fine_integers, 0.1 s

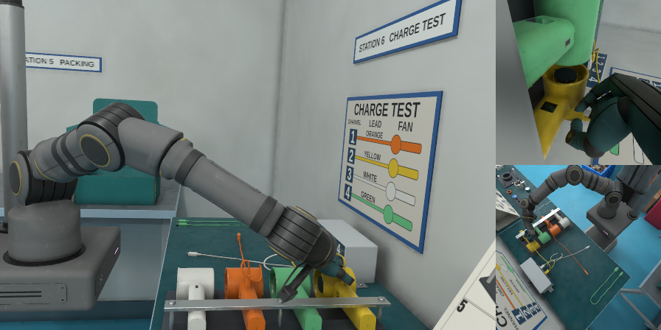R 632 -178 65, 78 3 -63, 1 100 6, 1, tips 12 30 90, 15 49 93, 6 38 53. Base. Camera 345 -799 356, 15 98 -14, 99 -14 5
63245,-17803,6517,454,22502,569,70,1162,2993,8958,1510,4864,9266,573,3781,5309,0,0,0

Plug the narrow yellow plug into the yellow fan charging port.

63307,-17842,6504,457,22498,564,0,1772,4969,7705,2027,2682,7555,575,3778,5316,-3,-2,0
